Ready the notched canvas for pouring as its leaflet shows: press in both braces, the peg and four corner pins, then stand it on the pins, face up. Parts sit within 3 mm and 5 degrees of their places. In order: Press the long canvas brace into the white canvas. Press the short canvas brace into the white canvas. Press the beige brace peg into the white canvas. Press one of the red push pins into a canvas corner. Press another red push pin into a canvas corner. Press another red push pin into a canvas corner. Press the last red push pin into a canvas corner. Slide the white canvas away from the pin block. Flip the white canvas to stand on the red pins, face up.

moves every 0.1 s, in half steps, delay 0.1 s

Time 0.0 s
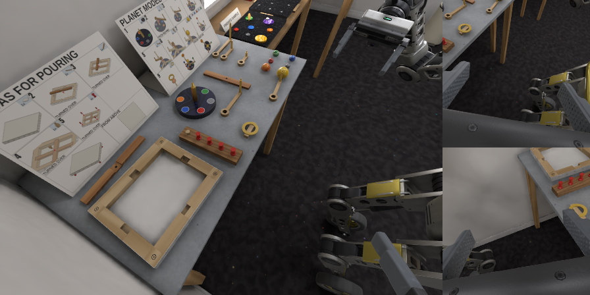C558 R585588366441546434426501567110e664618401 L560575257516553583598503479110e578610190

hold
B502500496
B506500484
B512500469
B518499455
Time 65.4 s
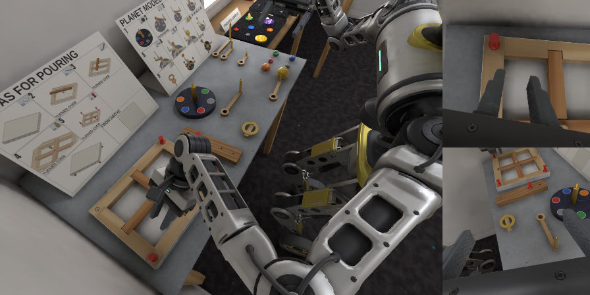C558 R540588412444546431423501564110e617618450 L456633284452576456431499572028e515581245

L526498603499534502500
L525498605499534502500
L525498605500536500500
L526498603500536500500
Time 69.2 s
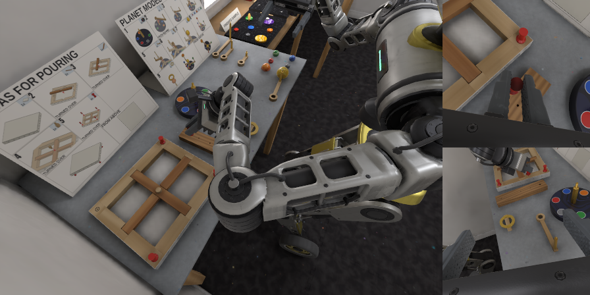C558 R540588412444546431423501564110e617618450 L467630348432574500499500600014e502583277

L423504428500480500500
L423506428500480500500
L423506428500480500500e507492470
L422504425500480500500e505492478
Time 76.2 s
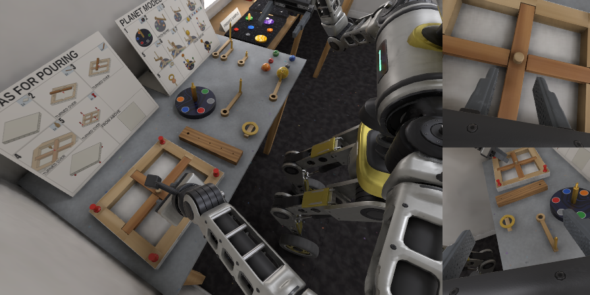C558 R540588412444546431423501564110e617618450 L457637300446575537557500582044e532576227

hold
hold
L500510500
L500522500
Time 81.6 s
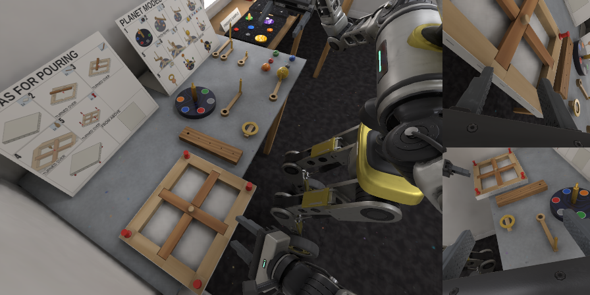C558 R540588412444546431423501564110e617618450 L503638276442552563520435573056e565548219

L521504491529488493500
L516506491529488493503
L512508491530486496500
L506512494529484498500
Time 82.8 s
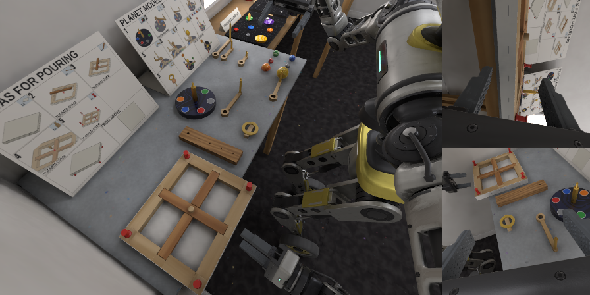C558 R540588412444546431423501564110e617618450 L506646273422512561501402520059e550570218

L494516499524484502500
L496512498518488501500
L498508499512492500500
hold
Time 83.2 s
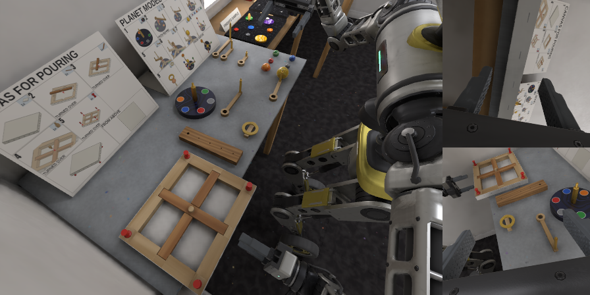C558 R540588412444546431423501564110e617618450 L505649273415501553500400502059e544580221

hold
hold
L489500508500500500496
L476500514500500500490
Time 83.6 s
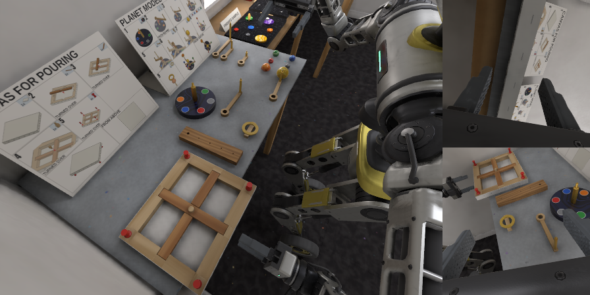C558 R540588412444546431423501564110e617618450 L505650273414500551500400500059e544582222

L463500521
L456500526500500500497
L455500528
L461500524
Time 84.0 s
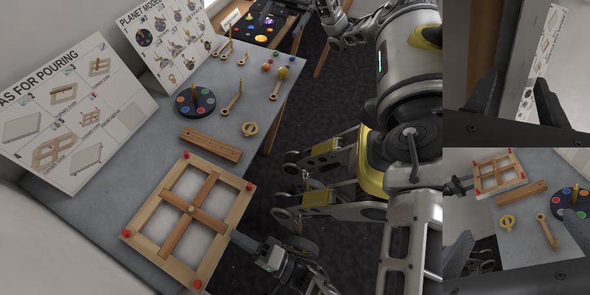C558 R540588412444546431423501564110e617618450 L498650277414500551500400500046e542583222

L471500516
L484500509
L494500503
hold
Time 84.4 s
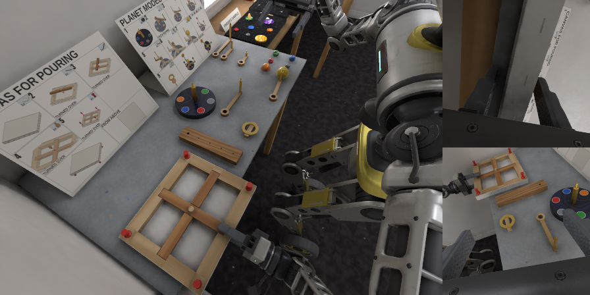C558 R540588412444546431423501564110e617618450 L492650281414500551500400500046e541584223

L500500500500500500460
L500500500500500500460
L500500500500500500466
hold
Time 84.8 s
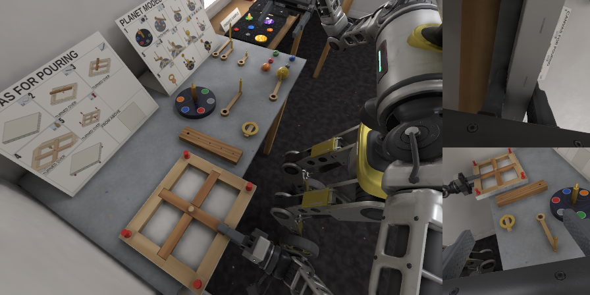C558 R540588412444546431423501564110e617618450 L491650281414500551500400500022e541584223

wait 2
L500498500
L500490500
L500476500
L499452502495500504500
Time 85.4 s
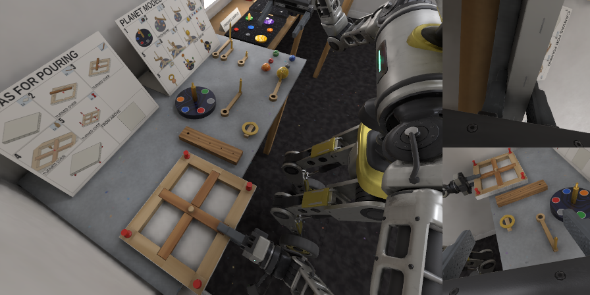C558 R539588412444546431423501564110e617618450 L491649281414501551499400501022e541583223

L496430503492500511500
L495412502483500518500
L494402503475500521500
L492398507471500523500e561440484
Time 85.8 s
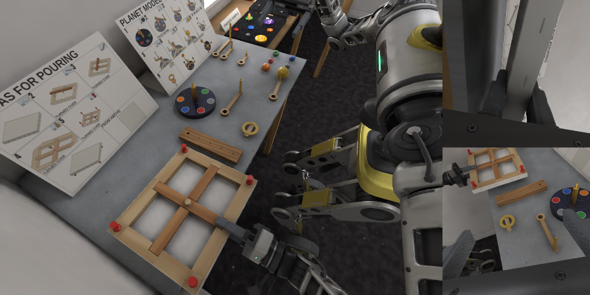C558 R539588412444546431423501564110e617618450 L491634281414502551505401513022e548572219

L489400508470500525500e563450489
L488406505470500525500e560456494
L490416506470500525500
L490434506470500525500
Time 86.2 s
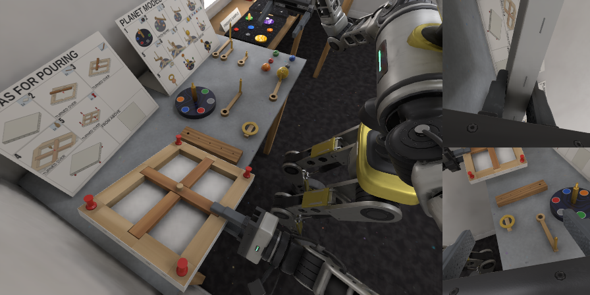C558 R539588412444546431423501564110e617618450 L488614283414502551519409536022e562559216

L493458505469500524500
L496478503461500529500
L499490502451502535500
L500498500438502542500
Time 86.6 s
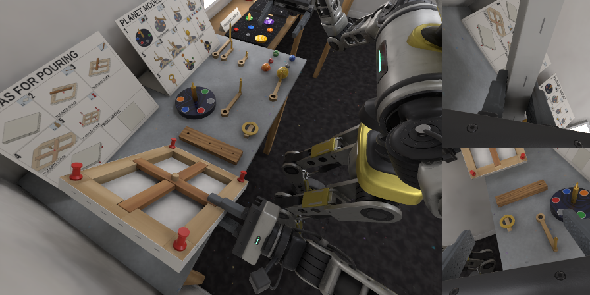C558 R540588412444546431423501564110e617618450 L487606283414501551535428561022e568555217

L500498500427500546500
L500498500422500551500
L500496500418502553500
L500496500417502555500e498506499
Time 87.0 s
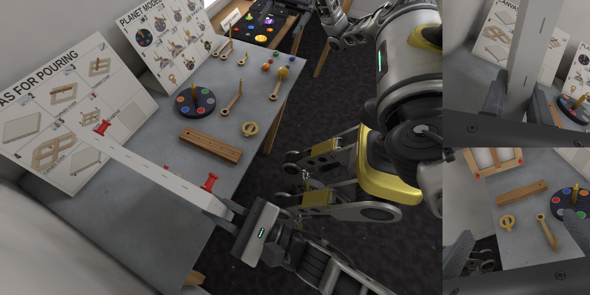C558 R540588412444546431423501564110e617618450 L487606283414502551551487585022e567554217

L499496502417500555500
L499498502421500552500
L501498503427500549500
L502496501438500542500
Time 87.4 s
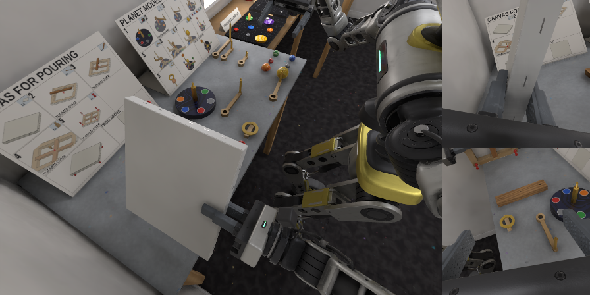C558 R539588412444546431423501564110e617618450 L487606283414501551543557571022e567554217

L500498500449500536500
L495510502459500530500
L489526508466500525500
L482546513468500521500
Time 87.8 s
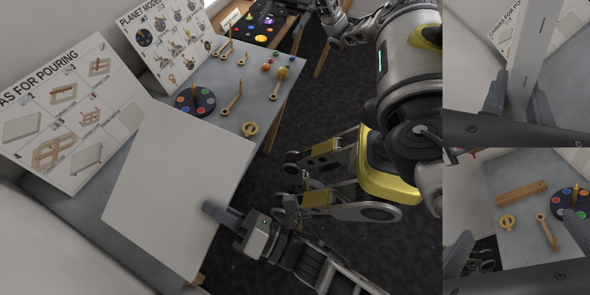C558 R540588412444546431423501564110e617618450 L486608284414500551525587543022e565555217

L478562515468500521500
L473574515468500521500
L470578518470500522500
L472576519472500521500
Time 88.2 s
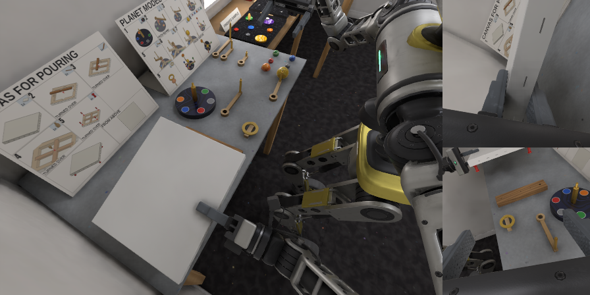C558 R540588412444546431423501564110e617618450 L481623287414500551511598519022e553566218

L477570517474500518500
L483558511482500513500
L490546506492500507500
L496532503
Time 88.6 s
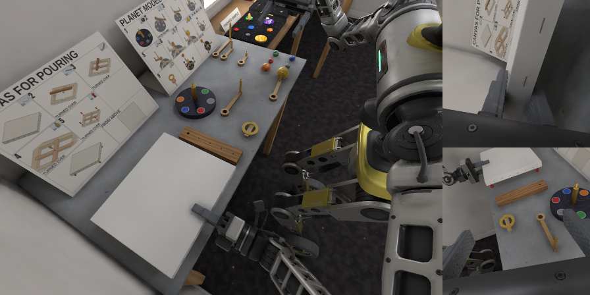C558 R539588412444546431423501564110e617618450 L476637290414500551501600502022e542579222

L499518502501500503500
L500506500
hold
hold
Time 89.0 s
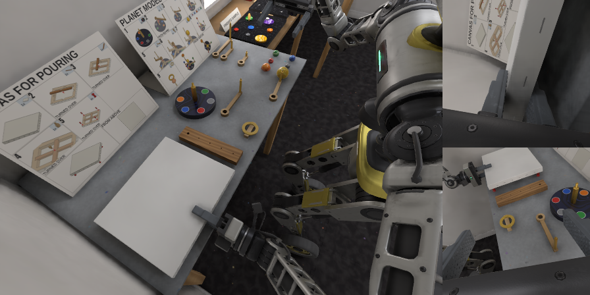C558 R539588412444546431423501564110e617618450 L476642290414501551501600501022e540582224

L500496500502500505500
hold
hold
L500502500501500503500
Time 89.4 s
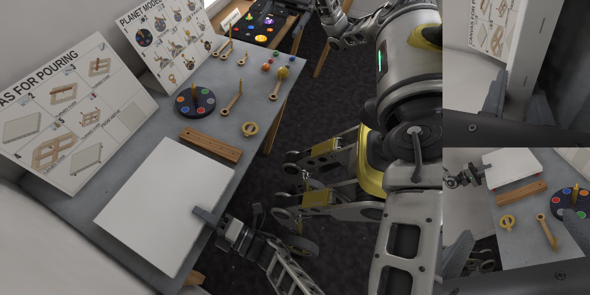C558 R539588412444546431423501564110e617618450 L476642290414500551500600501022e540583224

L500506500
L501506503
L501504503
hold
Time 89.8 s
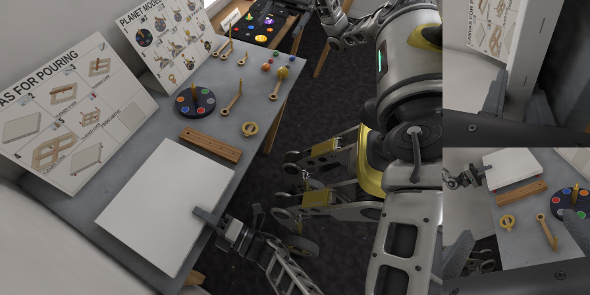C558 R539588412444546431423501564110e617618450 L476643290414500551500600500022e539583224

L500502500500500500510
L500502500500500500508
hold
hold
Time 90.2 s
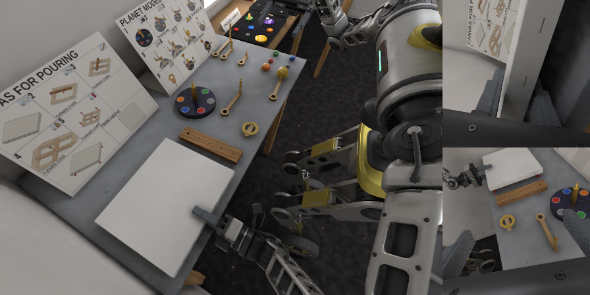C558 R540588412444546431423501564110e617618450 L476643290414500551500600500030e539584224

L503500499
L506500497
L511500492
L521498486
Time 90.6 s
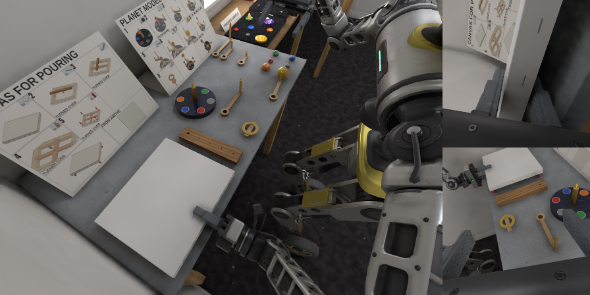C558 R540588412444546431423501564110e617618450 L477643290414500551500600500030e539584224

L533498482
L544498474
L554496468500500500540
L561490463500500500540
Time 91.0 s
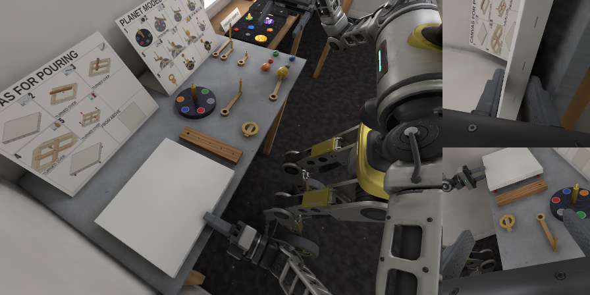C558 R540588412444546431423501564110e617618450 L485643285414500551500600500030e542581222

L561484463500500500540
L548486471500500500527
L530490482
L516494491
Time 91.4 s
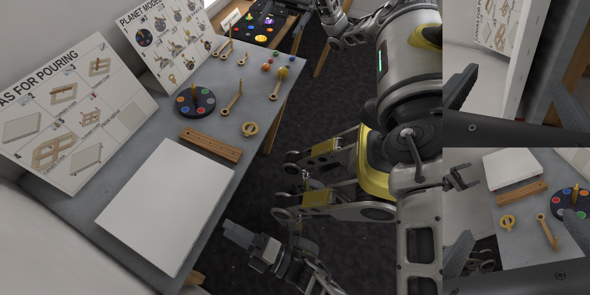C558 R540588412444546431423501564110e617618450 L496640278414500551500600500090e546575220

hold
hold
hold
hold
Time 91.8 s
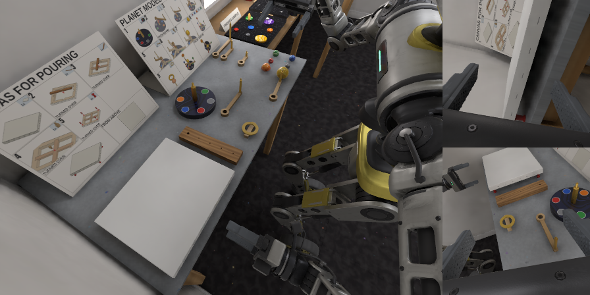C558 R540588412444546431423501564110e617618450 L498640277414500551500600500090e547574220

hold
hold
hold
hold
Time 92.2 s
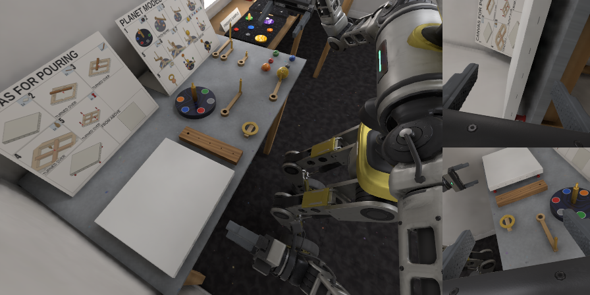C558 R540588412444546431423501564110e617618450 L498640277414500551500600500090e547574220

hold
hold
hold
hold
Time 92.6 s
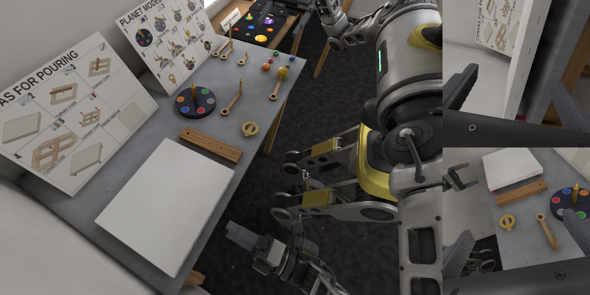C558 R540588412444546431423501564110e617618450 L498640277414500551500600500090e547574220

done
